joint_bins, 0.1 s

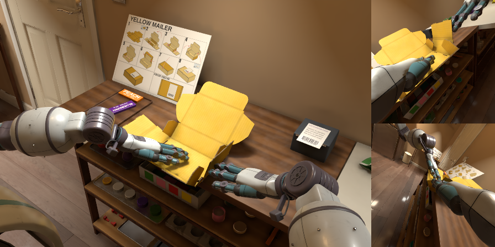R joints 70 63 -51 102 107 -57 -54, 666 -267 879, 5 18 -98, 27 95 18, 35, tips 72 128 91, 39 178 118, 6 189 126. L joints 63 43 -53 118 40 -63 38, 647 46 825, -2 -18 -98, -90 44 -6, 36, tips 73 -128 92, 38 -177 119, 6 -190 125. Torso joints 445. Base. Camera 57 -507 1624, 66 47 -59, 59 -81 1

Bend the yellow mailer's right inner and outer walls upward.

132 123 127 124 127 121 125 78 128 128 128 128 127 129 128 128 128 128 128 128 129 128 128 128 43 128 128 128 128 128 128 128 128 128 128 128 128 128
